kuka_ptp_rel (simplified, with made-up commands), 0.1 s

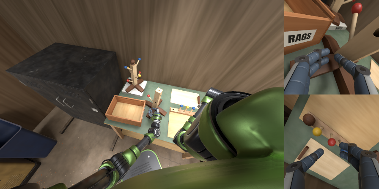R joints 62 9 111 -11 -82 -161, 290 -650 177, 4 1 -100, -14 99 1, 36, tips 0 -27 145, 12 26 147, -12 26 147. L joints -67 16 54 -124 -32 -103, 467 -272 62, 91 -10 -40, 10 -89 45, 10, tips 0 14 145, 12 -13 147, -12 -13 147. Torso joints 665. Camera 98 -28 882, 56 -21 -80, -36 -93 0

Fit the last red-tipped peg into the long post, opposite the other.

R: GRIP(36.0)
L: GRIP(17.6)
